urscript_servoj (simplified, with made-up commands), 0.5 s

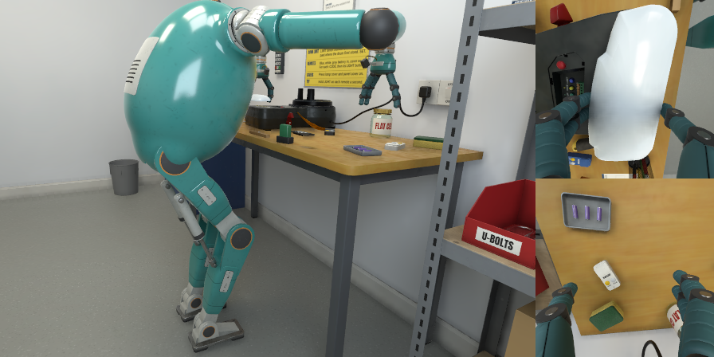R joints 70 82 -31 110 -89 101 139, 470 -340 895, 0 0 -100, 9 100 0, 126, tips 0 -75 145, 12 74 146, -12 74 146. L joints -15 137 40 135 110 -59 61, 337 232 880, -1 3 -100, -99 11 1, 91, tips 0 57 146, 12 -50 147, -12 -54 147. Torso joints 391. Base. Camera -427 -1149 936, 50 83 -26, 86 -51 3
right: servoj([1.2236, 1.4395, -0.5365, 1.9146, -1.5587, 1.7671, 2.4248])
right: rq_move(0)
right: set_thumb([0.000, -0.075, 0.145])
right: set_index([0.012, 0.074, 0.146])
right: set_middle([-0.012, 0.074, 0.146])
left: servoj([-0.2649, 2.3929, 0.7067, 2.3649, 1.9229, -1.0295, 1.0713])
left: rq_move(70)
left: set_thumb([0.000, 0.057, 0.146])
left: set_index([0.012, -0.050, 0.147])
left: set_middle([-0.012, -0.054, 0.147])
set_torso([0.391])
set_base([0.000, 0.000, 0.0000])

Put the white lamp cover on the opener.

right: set_index([0.012, 0.073, 0.146])
left: servoj([-0.4014, 2.4167, 0.7876, 2.3434, 1.8010, -0.9842, 1.1399])
left: rq_move(100)
left: set_thumb([0.000, 0.044, 0.147])
left: set_index([0.012, -0.041, 0.147])
left: set_middle([-0.012, -0.043, 0.147])
